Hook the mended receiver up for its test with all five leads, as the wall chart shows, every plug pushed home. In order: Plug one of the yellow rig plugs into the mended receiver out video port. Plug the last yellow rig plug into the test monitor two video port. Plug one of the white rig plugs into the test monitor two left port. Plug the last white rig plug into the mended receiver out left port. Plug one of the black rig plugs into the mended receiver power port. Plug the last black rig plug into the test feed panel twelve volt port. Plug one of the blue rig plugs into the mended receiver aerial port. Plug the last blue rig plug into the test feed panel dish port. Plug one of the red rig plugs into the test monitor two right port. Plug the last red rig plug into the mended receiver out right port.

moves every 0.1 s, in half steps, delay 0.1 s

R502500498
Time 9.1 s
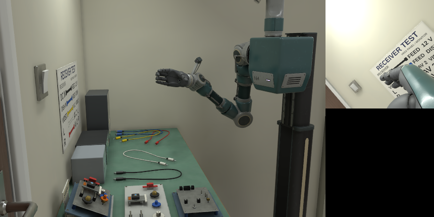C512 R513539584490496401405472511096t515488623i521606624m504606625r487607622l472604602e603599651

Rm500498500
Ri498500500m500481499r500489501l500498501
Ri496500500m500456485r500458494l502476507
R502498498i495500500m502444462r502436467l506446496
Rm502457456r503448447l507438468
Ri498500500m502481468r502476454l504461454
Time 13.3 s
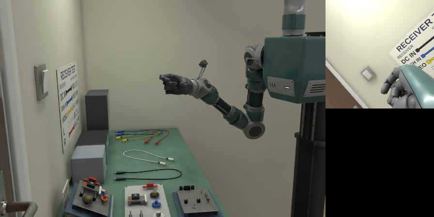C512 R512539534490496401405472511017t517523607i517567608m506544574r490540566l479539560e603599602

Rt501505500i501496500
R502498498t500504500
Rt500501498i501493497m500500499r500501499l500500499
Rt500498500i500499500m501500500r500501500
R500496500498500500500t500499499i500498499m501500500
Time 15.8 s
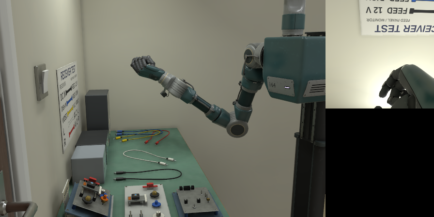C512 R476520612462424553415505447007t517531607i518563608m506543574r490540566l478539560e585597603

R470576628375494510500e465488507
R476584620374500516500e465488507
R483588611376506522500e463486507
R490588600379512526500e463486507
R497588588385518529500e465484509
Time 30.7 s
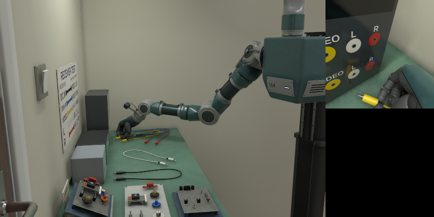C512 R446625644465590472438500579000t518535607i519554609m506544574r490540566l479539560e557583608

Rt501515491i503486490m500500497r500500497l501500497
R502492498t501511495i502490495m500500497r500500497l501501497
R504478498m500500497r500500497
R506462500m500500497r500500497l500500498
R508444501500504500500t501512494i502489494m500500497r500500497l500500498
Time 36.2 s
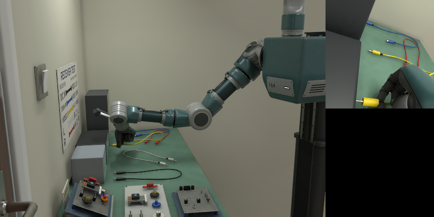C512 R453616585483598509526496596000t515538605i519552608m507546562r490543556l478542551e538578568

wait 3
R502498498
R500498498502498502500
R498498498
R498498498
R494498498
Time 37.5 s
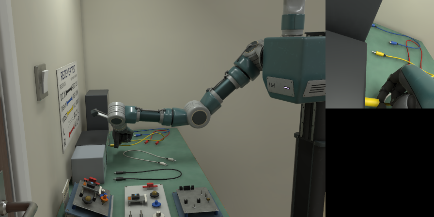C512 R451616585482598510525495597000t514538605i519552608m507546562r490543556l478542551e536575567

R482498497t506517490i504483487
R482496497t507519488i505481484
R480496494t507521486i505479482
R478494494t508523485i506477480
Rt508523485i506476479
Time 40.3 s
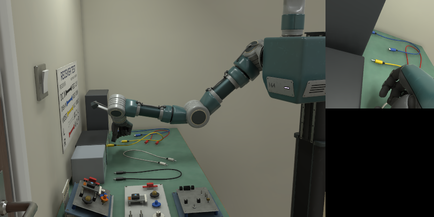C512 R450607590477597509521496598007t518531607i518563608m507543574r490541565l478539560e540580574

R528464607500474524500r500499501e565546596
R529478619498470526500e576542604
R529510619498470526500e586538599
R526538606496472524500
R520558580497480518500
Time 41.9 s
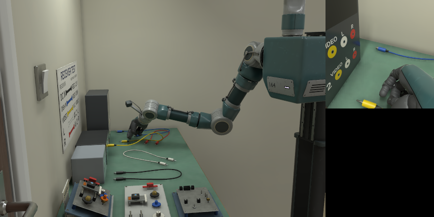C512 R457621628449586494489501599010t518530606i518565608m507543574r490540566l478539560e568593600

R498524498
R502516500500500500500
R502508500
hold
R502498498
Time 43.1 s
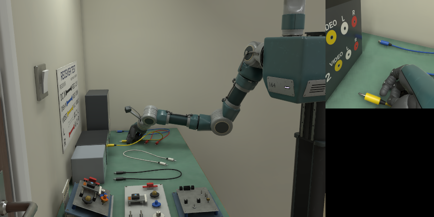C512 R456626627449586493489501599011t518529606i518566607m507543574r490540566l478539560e568593599

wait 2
R502500498t499503501i500497501
R504498498t500505501i501496501
Ri501495500e499498508
Ri501494500
R502498500i500495500
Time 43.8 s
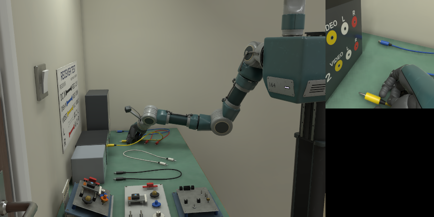C512 R456625627449586493489501599006t518532607i518562608m507543574r490540566l478539560e568593599

Rt499502499i500495500
Rt500502500i500501500
Rt500503500
Rt500499499i500499499
Rt501508494i502488494m500500498r500500498l501500499
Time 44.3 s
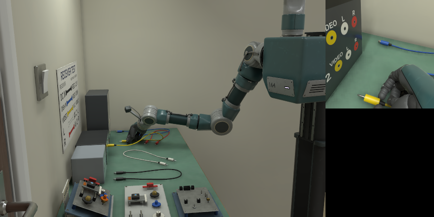C512 R456625627449586493489501599001t518535607i518559608m507543574r490540566l478539560e568593600

R502498500t502518488i504480487m500500497r500500497l501500497
Rt502519488i504481487m500500497
Rt502517490i504483489m500500497r500500497
R502492498t502518489i504481487m500500497r500500497l501500497
R504478498t502519489i504481487m500500497
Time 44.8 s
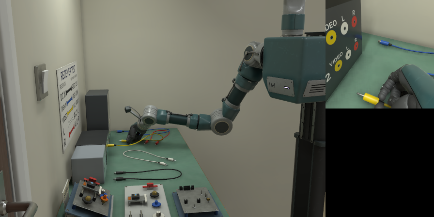C512 R456625628449586493489501599000t518537605i519553606m507543571r490540562l479539557e568593600

R506462498m500500497r500500497
R512444501t503518489m500500497r500500497l500500498
R516438505t504519488i504483489m500500497l500500498
R511438517m500500497r499501498
R496456522m500500497l500501498
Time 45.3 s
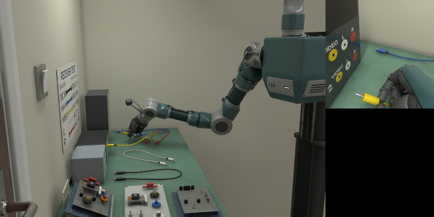C512 R458616628449586493489501599000t517538605i520552606m507543566r491540559l479539553e568593601

R471484516
R457508505t504520487i504483488m500501498r500501499e460480501
R458514497
R472510496t504522485i504481486m500502499r500501499l500501499
Rr500501499
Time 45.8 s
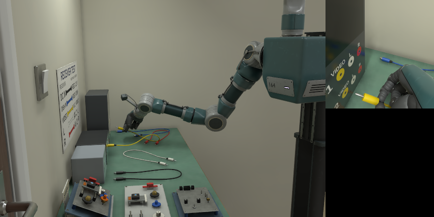C512 R450613631449586493489501599000t517538605i519552606m507544563r490541557l479540551e560588602

hold
Rr500502499l500501500
R502498498t505521486i504481486
Rt504518490i503484490m500500499l500501499
Rt504514493i502488493r499501499
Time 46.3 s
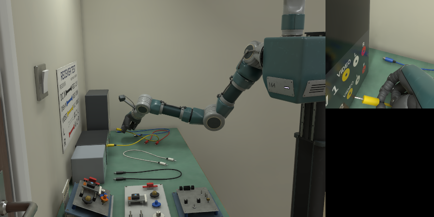C512 R449613631449586493489501599000t515538605i520552606m507545562r490543556l478542551e560588602

R504498498502502498500t504512494i502489494
R510500499507510493500t504513493
R516502501513516485500
R518502501518520481500
R520502502518522479500
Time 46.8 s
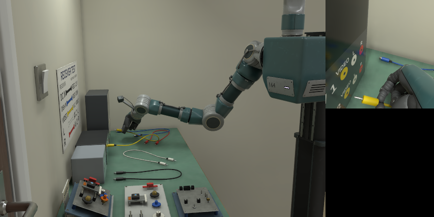C512 R451614631453588500494497600000t516537606i519552607m507545561r489544555l478542550e558588600

R520502500518524477500m500500501r500500501l500500501
R520502502516524477500
R518502501516522477500
R518502503514520479500
R514502501512518481500
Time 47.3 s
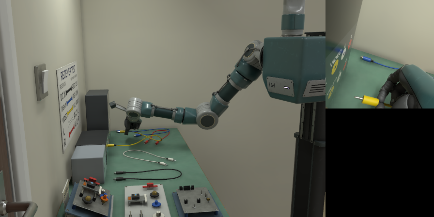C512 R456615632473594520512483598000t516537606i519552607m507545562r490544556l477542551e550584596

R512500501507514487500
hold
hold
hold
R492498499500498498500
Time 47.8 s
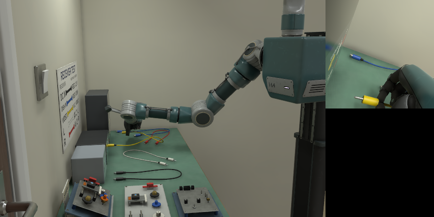C512 R458616633484595527519476595000t516537606i519552607m507545562r490544556l477542551e546582593

R482498499
R472498498
R470498496500500498500
R472496496
R478496496500498498500
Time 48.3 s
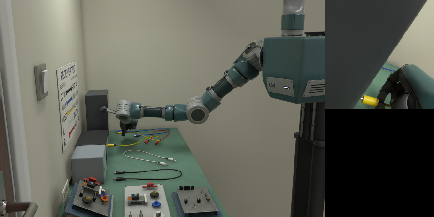C512 R451616633486595527517476595000t516537606i519552607m507545562r490544556l477542551e538576591

R484498497
R488498497
hold
hold
hold
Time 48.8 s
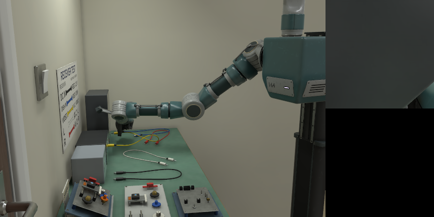C512 R448616632486595527516475596000t516537606i519552607m507545562r490544556l477542551e535573590

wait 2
R504498498502504506500
R506500498501508510500
R502500498
R494498498500504504500
R490496495
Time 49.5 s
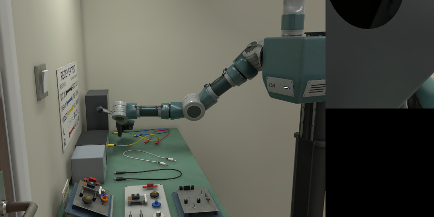C512 R448616632483595528521476595000t516537606i519552607m507545562r490544556l477542551e535572589

R492496495
R494496498
R492496497
R486498497t504516491i503486491
R482496495t505518489i504484489
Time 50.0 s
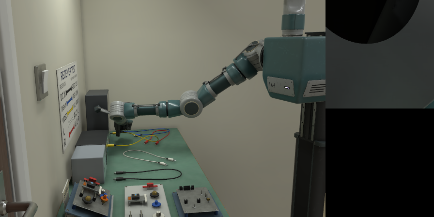C512 R446616632484595528522476595000t514538606i519552608m507545562r490544556l477542551e533570588

R478496494t506520487i504481486
R477496492t507522485i505479483
R473496490t509523484i506477481
R469496485t509522484i506475479
Rt510520486
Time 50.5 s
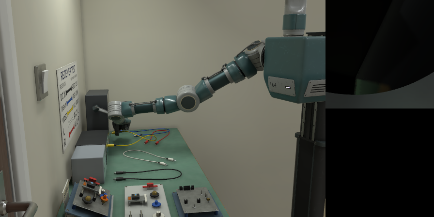C512 R444616633484595528523476594000t511543602i519554609m507545562r490544556l477542551e528564587

hold
hold
hold
R489494489
R495494492
R500496494
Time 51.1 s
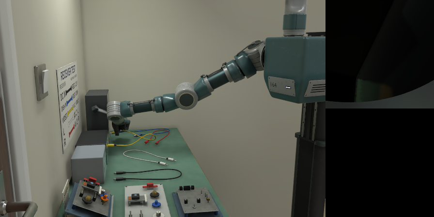C512 R443616633483595528523476594000t510545602i519555609m507545562r490544556l477542551e527562586

R506498495
R513498493
R521496490
R533496491
R545496494
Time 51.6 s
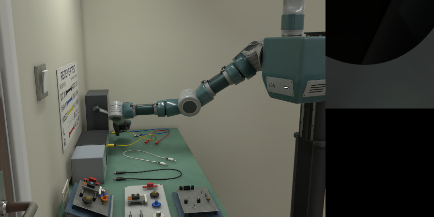C512 R445616632483595528522476595000t513544602i519555609m507545562r490544556l477542551e534571588

R550496498
R548496502t509517490i506475479
R532498503t508514493i505478483m500500499r500500499l501500499
Rt508510496i504482487m500501498r500501498
Rt507507498i503485490m500500499
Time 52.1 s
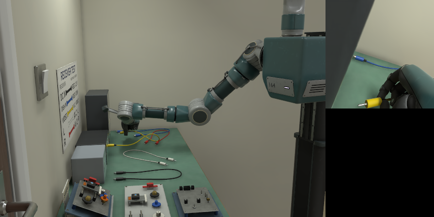C512 R455616632483595528522476595000t512543602i519554610m507545562r490544556l478542550e543580592

Rr500500499
Rm500499501r500499500
hold
hold
R504498498498498506500
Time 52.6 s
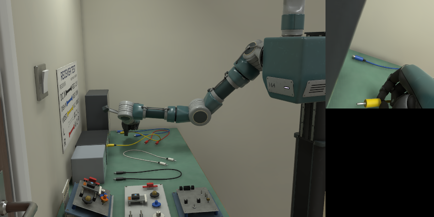C512 R455616632483595528522476595000t512542603i519553610m507545562r490543555l478542550e543579592

R506500496495496512500
R510502495490494519500
R512504495488494525500
R514508495484494529500e551532520
R514512495481492531500
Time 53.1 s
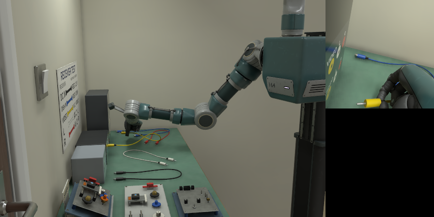C512 R456617631466592519521488597000t512542603i519553610m507545562r490543555l478542550e551586594

R514518497483492531500
R512526497486494525500
R508528497491496517500
R504526498495498510500
R504518498
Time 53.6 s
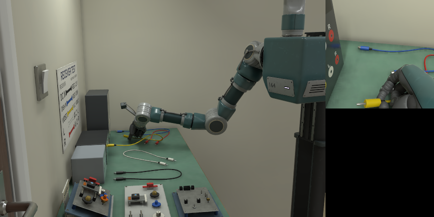C512 R458622630449586508517502598000t512542603i519553610m507545562r490543555l478542550e561591596

hold
hold
R502498498
hold
Rt507508497i503487490m500500501r500500501l500499501
Rt506501500i501495494m499499504r500499503
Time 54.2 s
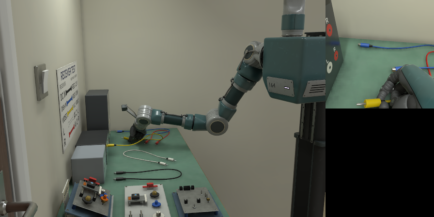C512 R458624630449586507517502598000t512542603i519553610m507545562r490543555l478542550e562592595

Rt505489503i499511497m499498507r500499504l501499504
Rt503481504i498520498m500499507r500498506l501498505
Rt502481503i498521499l501498508
Rt500486502i498513500m500500506
Rt500494499i499504500r500500502
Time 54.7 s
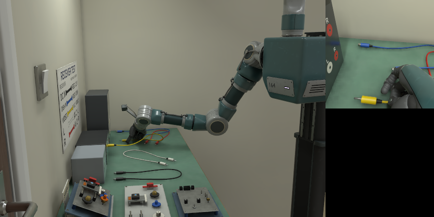C512 R458624630449586507517502598023t517521607i517574607m507543570r490541562l479539558e562592595

Rt500499499r500500502
Rr500500502
Rr500500502
R504494500r500500502
R506480500
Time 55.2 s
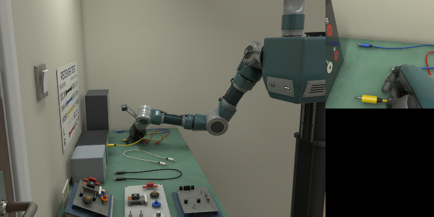C512 R458624630449586507517502598024t517520606i516574607m506543574r490541565l479539559e562592596

R510464503
R516454505
R521454508
R521462508
R518472505
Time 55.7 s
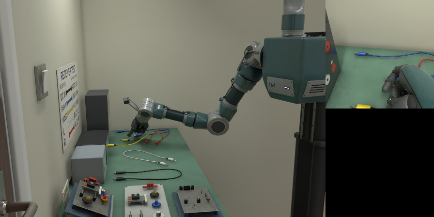C512 R461615632449585508517502599024t517520606i516574607m506543574r490541566l479539559e563592597

R510486503
hold
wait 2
R502496498500498502500t500499500
R496490496500492504500t501505500i501494500
R490486495502486506500t501511500i501489500
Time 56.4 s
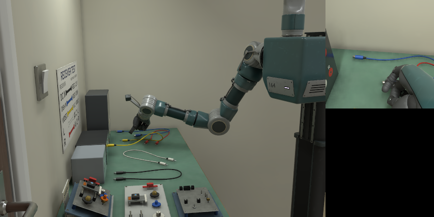C512 R462613632448585507517502599024t517520606i516574607m506543574r490541566l479539559e565592598

R488496495501480510500i501489500e516498521
R488514495501478512500t500508500i500495500
R492526495499480510500t499499499i500498499
R494528496500486506500t500504497i502491496m500500498r500500498l500500499
R498518498t500497500i500499500m500500501r500499501l500500501
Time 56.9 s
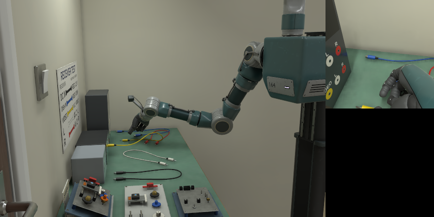C512 R459615631441581499500502600008t517530606i518564607m506543574r490541566l479539559e570593602

Rt501501501i500500501
Rt501505499i500496499m500501500r500499500l501500500
Rt500501501i499501501m500501500r500501500l501500500
Ri500502501
R496504500500498500500t500495501i499507501m500500501r500500501
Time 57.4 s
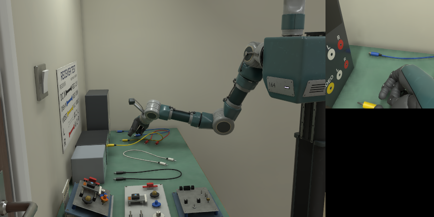C512 R458617631441581498499502600003t518533606i518559607m506544574r490540566l479539559e570593602

R486514499
R476524500502498500500t500497500
R476530500502498500500i500501500
R482530501
R492524499
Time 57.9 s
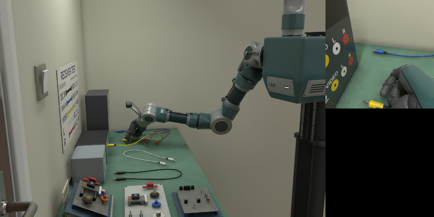C512 R453622631441581497497501600011t518529606i518565607m506544574r490540566l479539560e566592600

R498516498
hold
hold
Rt500501500
Rt500505500i500496501
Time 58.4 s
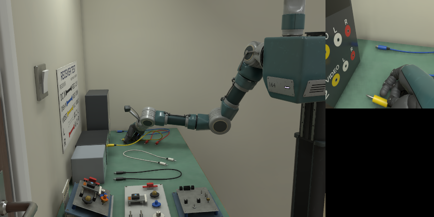C512 R453625631441581497497501600011t518528606i518565607m506544574r490540566l479539560e566592600

hold
Ri500495500
Rt500502500i501495500
Ri501495500
Rt500502500i501495500
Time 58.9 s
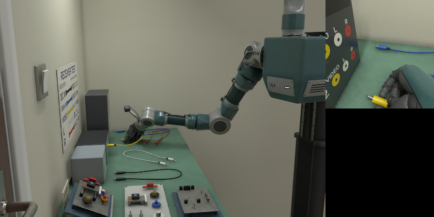C512 R453625631441581497497501600003t518534607i518560608m506544574r490540566l479539560e566592600

Rt500502500i500500499
Rt500500499i500498499
Rt501511494i502488493m500500498r500501498l500500498
Rt502520487i504479486m500500497r500500497
Rt504525483i506477482m500500497l500500497
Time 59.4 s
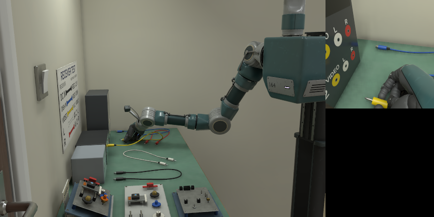C512 R453625631441581497497501600000t518535606i519556607m506544573r490540565l479539559e566592600

Ri506477482m500500497r500500497
Rm500500497r500500497l501500497
Rm500500497r500500497
Ri506476481m500500497r500500497l501501498
Rm500500497r500500497l500500498
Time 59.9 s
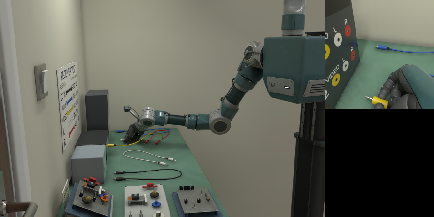C512 R453625631441581497497501600000t518537605i519556608m506544569r490540561l479539555e566592600

hold
Rm500500497r500501497l500500498
hold
hold
R504484500500498500500m500501498r499501499l500501499
R508466501
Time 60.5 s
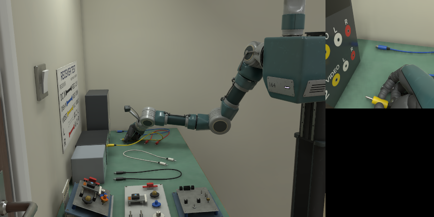C512 R453625631441581497497501600000t518537605i518556608m507544564r491541557l479540552e566592600

R518446501500496502500t503522485i506477482r499501499l500501499
R526442500500496502500t502518488i505480486m500501498r500501499l500501499e520500526
R520456502500496500500t501514491i503484489m500501498r500501498l500501498e514498521
R510480501t501510494i503487492e503496510
Rr500502499
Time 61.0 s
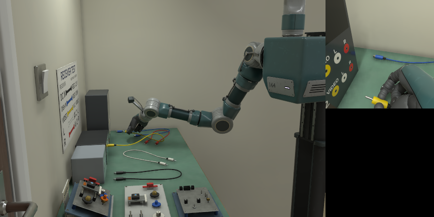C512 R456614632441581495494501600000t518536606i519556608m507546561r490542555l478542550e569592604

Rt501511494m500500501
hold
hold
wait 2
R496480498500494500500
R488464499500490500500
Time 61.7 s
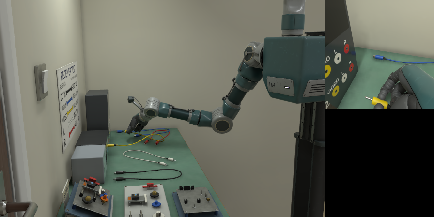C512 R456614631441581495493501600000t518536606i519556608m507546562r490544555l478542550e569592604

R468474497500492502500
R454502494
R452516492
R464512495
R484504497m500499501r500500501l500500501
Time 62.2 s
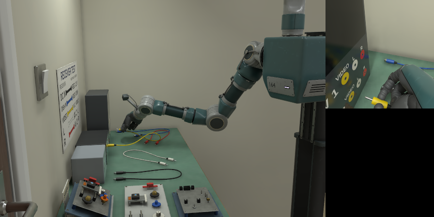C512 R448612631441581492489501599000t518536606i519556608m507546562r490544555l478542550e562589603

hold
hold
hold
hold
hold
hold
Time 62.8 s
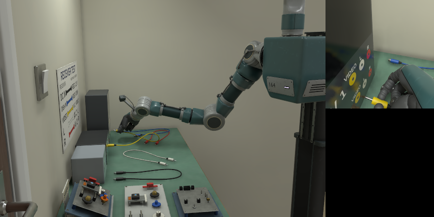C512 R445613630441580492489501599000t518536606i519556608m507545563r490544556l478542551e560588602

hold
R508502501507500491500
R512504501511502483500
R514504503514502477500
R514504501514502477500
R514504503514502479500e480486504
R510504501511502483500e484488505
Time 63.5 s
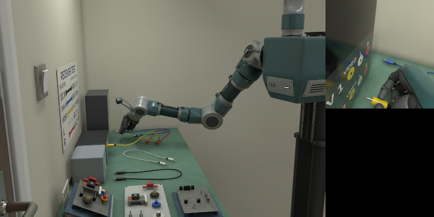C512 R448615631453588500490495599000t518536606i519556608m507545563r490544556l478542551e557586602

hold
hold
hold
R492496497
R482496495500502500500
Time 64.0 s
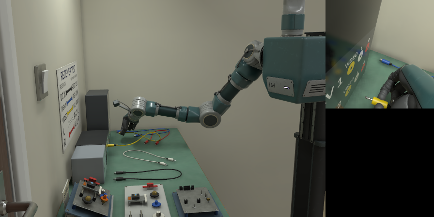C512 R449616632460591505490490599000t518536606i519556608m507545563r490544556l478542551e555585603

R476496494
R476498494
R482498497
R488498497
R496498498
